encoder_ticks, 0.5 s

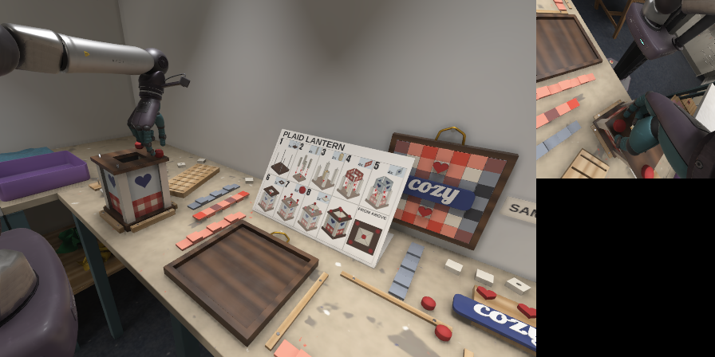R joints -70 58 -67 62 46 108 164, 458 335 228, 22 13 -97, -83 -49 -26, 23, tips 15 21 124, 15 75 125, 6 43 73, -10 40 65, -22 39 58. Torso joints 675. Base. Camera 152 -400 466, 67 62 -41, 69 -72 4
1249,2708,1286,2758,2569,3280,3917,23,15,21,124,15,75,125,6,43,73,-10,40,65,-22,39,58,675,0,0,2048

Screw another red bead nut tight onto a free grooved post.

1152,2636,1313,2851,2327,3075,3278,21,15,21,124,15,72,125,6,43,74,-10,40,66,-22,39,60,675,0,0,2048
